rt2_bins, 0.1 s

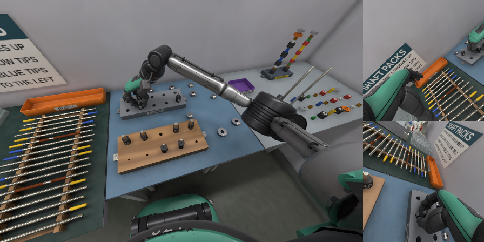R 536 76 50, 0 0 -100, 32 95 0, 16, tips 15 32 124, 23 62 125, 6 62 124, -10 40 63, -21 39 57. L 408 386 246, 0 0 -100, -100 0 0, 96, tips 15 12 123, 21 -106 124, 4 -106 125, -13 -107 122, -28 -104 102. Camera 165 -15 420, 57 -14 -81, -18 -98 4

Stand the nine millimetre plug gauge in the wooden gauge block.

0 128 128 134 128 128 128 253 128 128 128 128 128 128 128 128 128 128 128 128 128 128 128 128 128 128 128 128 128 0 128 128 128 128 128 128 128 128 128 128 128 128 128 128 128
